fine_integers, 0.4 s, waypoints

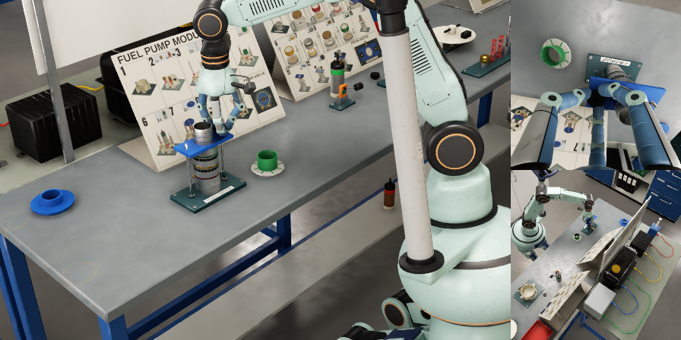R 372 297 154, 0 0 -100, 35 94 0, 19, tips 0 -16 145, 17 3 146, -14 13 145. Base. Camera -765 1224 910, 64 -57 -51, -69 -72 -5
37151,29734,15441,-5506,-30925,-32,1908,0,-1632,14526,1656,268,14578,-1437,1321,14469,0,0,0

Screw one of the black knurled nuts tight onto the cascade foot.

37344,29687,15524,-5565,-30924,-117,855,0,-1736,14526,1722,312,14575,-1402,1282,14477,-11,-62,-1
